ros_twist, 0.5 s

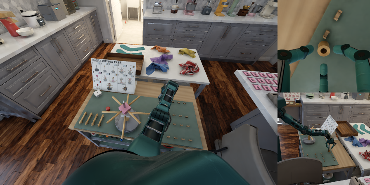R 391 -525 70, 0 0 -100, -72 69 0, 48, tips 0 -33 153, 28 16 153, -28 16 153. Base. Head -35 50. Camera 93 -44 776, 52 -37 -77, -57 -82 0

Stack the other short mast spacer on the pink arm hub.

twist: {linear: {x: 0.000, y: 0.000, z: -0.047}, angular: {x: 0.00, y: 0.00, z: 0.00}}
gripper: {position: 0.053}
thumb: {thumb_x: 0.000, thumb_y: 0.000, thumb_z: 0.000}
index: {index_x: 0.000, index_y: 0.000, index_z: 0.000}
middle: {middle_x: 0.000, middle_y: 0.000, middle_z: 0.000}
cmd_vel: {linear: {x: 0.000, y: 0.000}, angular: {z: 0.000}}
head: {pan: 0.00, tilt: 0.00}
